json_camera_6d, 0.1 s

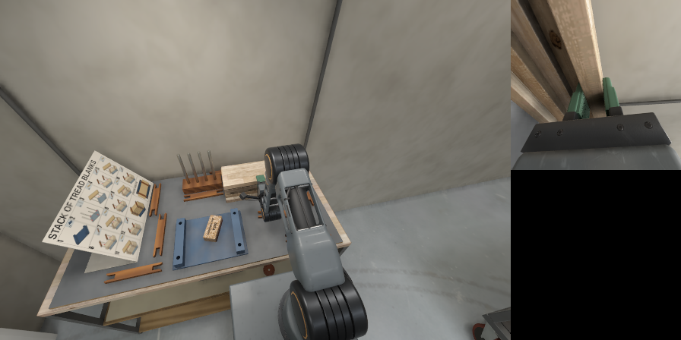R 23 48 909, -21 -65 73, -1 -74 -67, 24. Base. Head -12 46. Camera 817, 0 -70 -72
{"arm": {"position": [0.023, 0.048, 0.909], "rotation": [-0.977, 0.152, -0.148, -0.014, -0.742, -0.670], "gripper": 0.024}, "base": [0.000, 0.000, 0.000], "head": [-0.203, 0.798]}

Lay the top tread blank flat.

{"arm": {"position": [0.023, 0.047, 0.910], "rotation": [-0.977, 0.151, -0.150, -0.006, -0.725, -0.689], "gripper": 0.000}, "base": [0.000, 0.000, 0.000], "head": [-0.204, 0.797]}
